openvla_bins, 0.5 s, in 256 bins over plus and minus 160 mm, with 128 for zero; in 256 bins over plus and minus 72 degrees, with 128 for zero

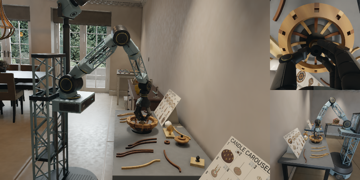R 65 232 1755, -5 98 20, -84 -15 52, 36, tips 0 -27 175, 30 15 175, 0 33 179, -30 15 175. Base. Camera 674, 5 -98 -20

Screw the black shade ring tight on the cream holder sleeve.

126 128 128 122 224 148 36 128 128 128 128 128 128 128 128 128 128 128 128 128 128 128
